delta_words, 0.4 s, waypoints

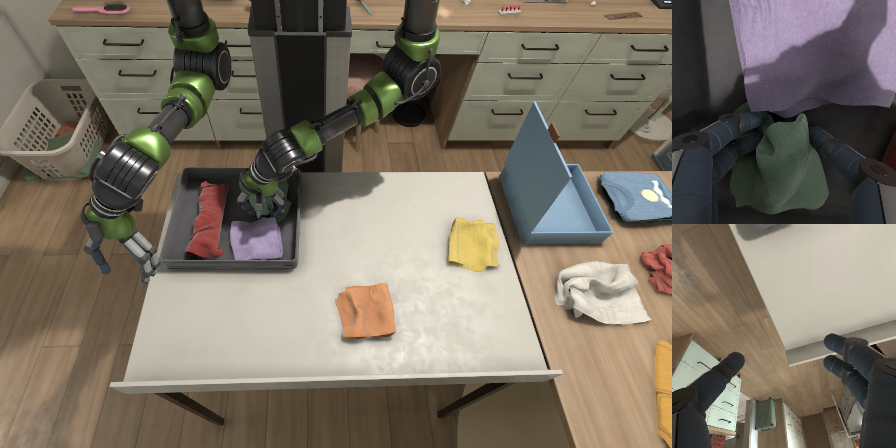R -400 706 348, 2 91 -42, 98 -9 -16, 77, tips 0 -48 145, 12 46 146, -12 46 146. L -165 844 600, 1 100 0, -100 1 -3, 44, tips 0 31 145, 12 -30 146, -12 -29 146. Base. Camera 868, 3 83 55, 100 -3 0

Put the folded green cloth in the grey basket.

R right 0 open 1t500500500i500500500m500500500 L left 6 down 1 near 1 tipaway 0 close 1t500500500i500501500m500502500 B500500500
